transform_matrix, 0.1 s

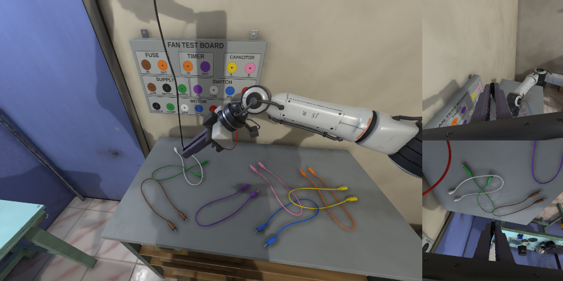R 504 75 165, 7 70 -71, -100 7 -3, 11. L 521 61 596, 32 -85 -42, -93 -37 2, 11. Base. Head 0 40. Camera 155 0 504, 77 0 -64, 0 -100 0
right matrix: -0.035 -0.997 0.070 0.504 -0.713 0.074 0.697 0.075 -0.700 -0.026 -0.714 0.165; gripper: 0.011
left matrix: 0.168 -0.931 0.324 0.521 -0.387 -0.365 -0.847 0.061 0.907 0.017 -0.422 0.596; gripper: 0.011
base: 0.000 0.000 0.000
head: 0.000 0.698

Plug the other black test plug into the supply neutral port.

right matrix: 0.045 -0.995 0.090 0.507 -0.740 0.027 0.672 0.062 -0.671 -0.097 -0.735 0.172; gripper: 0.000
left matrix: 0.246 -0.904 0.350 0.530 -0.346 -0.419 -0.839 0.078 0.905 0.086 -0.416 0.569; gripper: 0.000
